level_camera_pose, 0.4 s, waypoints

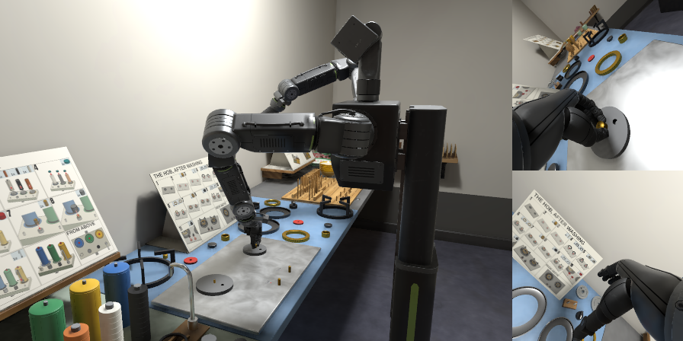R 32 187 1557, 0 100 0, -93 0 36, 81, tips 13 -10 103, 18 89 104, 3 89 105, -11 90 102, -24 88 86. L -4 518 1215, -1 100 2, -32 1 -95, 7, tips 13 -27 104, 19 -47 104, 5 -48 104, -8 -34 50, -18 -33 45. Base. Camera 555, 0 21 98, 100 0 0
R508547639500600500407500536081t500500500i500500500m500500500r500500500l500500500 L499629554499600502468501405007t500500500i500500500m500500500r500500500l500500500 B500500500

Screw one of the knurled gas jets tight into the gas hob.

L499629554500600500408500460000t502481493i499506498m499506497r500500499l500500499 B501500500
